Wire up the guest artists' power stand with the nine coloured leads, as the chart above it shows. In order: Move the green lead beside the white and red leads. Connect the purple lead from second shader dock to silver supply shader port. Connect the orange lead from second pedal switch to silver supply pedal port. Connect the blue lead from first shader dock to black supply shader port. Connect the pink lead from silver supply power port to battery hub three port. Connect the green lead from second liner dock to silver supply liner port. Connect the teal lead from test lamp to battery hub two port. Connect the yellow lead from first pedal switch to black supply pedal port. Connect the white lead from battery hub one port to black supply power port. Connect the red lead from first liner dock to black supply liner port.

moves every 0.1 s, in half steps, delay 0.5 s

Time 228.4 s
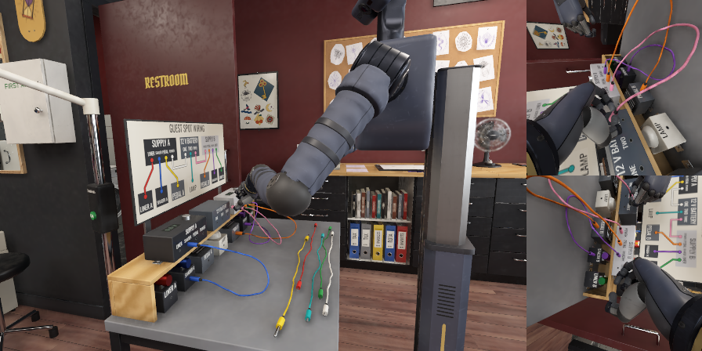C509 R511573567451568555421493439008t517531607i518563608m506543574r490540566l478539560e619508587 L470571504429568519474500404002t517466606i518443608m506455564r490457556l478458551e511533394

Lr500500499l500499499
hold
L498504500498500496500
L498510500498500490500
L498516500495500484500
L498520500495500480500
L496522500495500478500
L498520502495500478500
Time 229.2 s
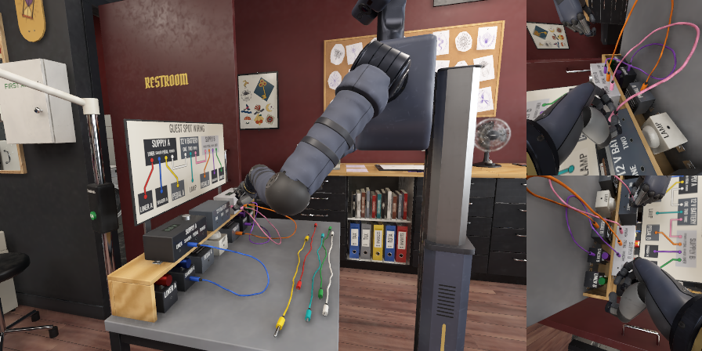C509 R511573567451568555421493439008t517531607i518563608m506543574r490540566l478539560e619508587 L470571504430568519473500404002t517466606i518443608m506455564r490458557l478458552e510533394

L498516500495500482500
L500510500496500488500
L500504500
hold
hold
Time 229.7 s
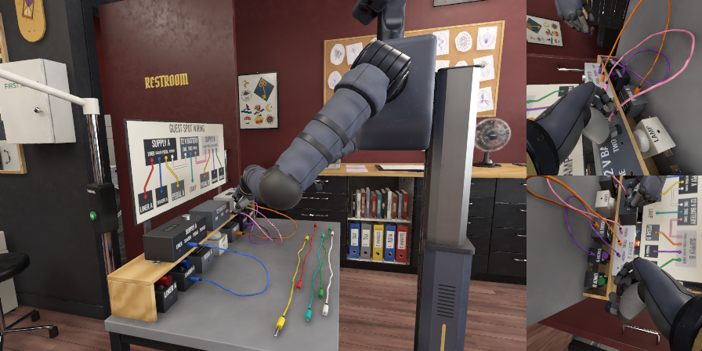C509 R511573567451568555421493439008t517531607i518563608m506543574r490540566l478539560e619508587 L470577504442579516473500404002t517466606i518443608m506455565r490458557l478458552e506529397

hold
L498500500
hold
L494498502
L490498504
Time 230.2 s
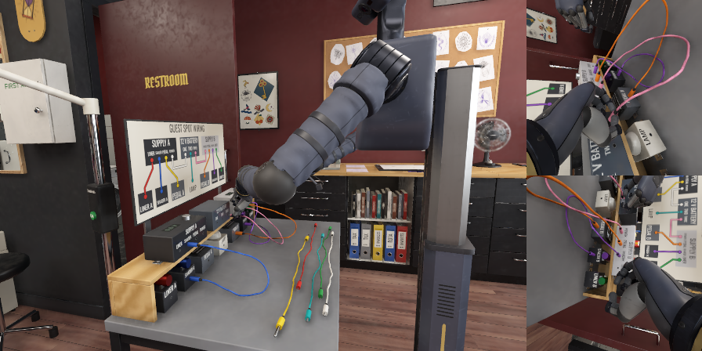C509 R511573567451568555421493439008t517531607i518563608m506543574r490540566l478539560e619508587 L470579504447584514473500404002t517466606i518443608m506455565r490458557l478458552e504528398

L490498502
L492500502
Lm500500499r500499500
Lt499494497i501506497r500499499
Lt500493497i502507497
Lt500492496i502508496m500500499l500500499
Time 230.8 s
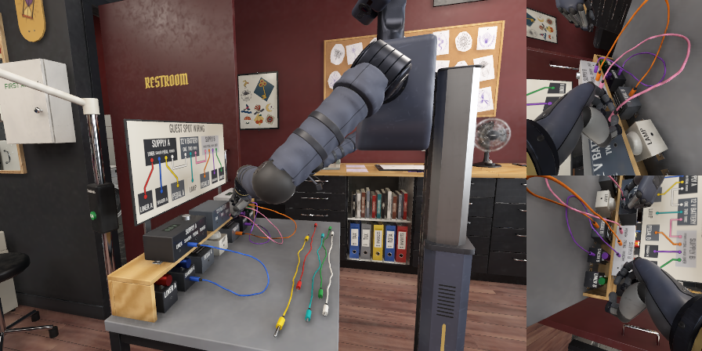C509 R511573567451568555421493439008t517531607i518563608m506543574r490540566l478539560e619508587 L469579505447584514473500404002t517466606i518443608m506455565r490458557l478458552e504527399

Lt500491496i501509495
Lt500490495
Lt501487493i502511493
Lt502480488i504518488m500500501r500500501l501500501
L496498500t503475483i505522483
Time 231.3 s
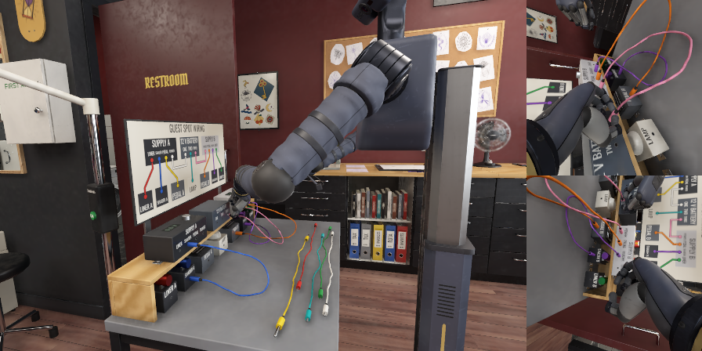C509 R511573567451568555421493439008t517531607i518563608m506543574r490540566l478539560e619508587 L468579505447584514473500404002t517466606i520444608m507455563r490457556l478458551e503527399

L494496498502500506500r499500500
L492496498502500510500t503474482i505523482m500500499l500500499
L490496498502500508500r500500499
L486496501500500504500
L486496503488498504500
